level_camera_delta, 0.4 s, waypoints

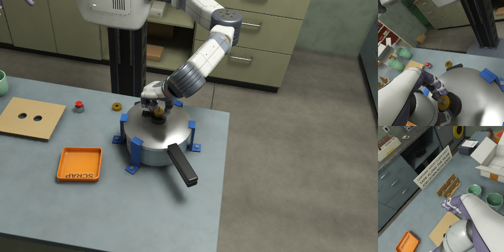R -449 621 1005, 50 58 -65, -87 33 -37, 96, tips 15 -12 123, 21 106 124, 4 106 125, -13 107 122, -28 104 102. L -14 821 844, -1 100 0, 74 1 -67, 26, tips 15 -24 124, 24 -65 126, 6 -65 126, -10 -40 66, -21 -39 60. Camera 1777, 7 72 69, 100 -9 0

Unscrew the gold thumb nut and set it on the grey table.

R500501500 L500501500501454499482t502481496i498509497m499508496r500500497l501500497
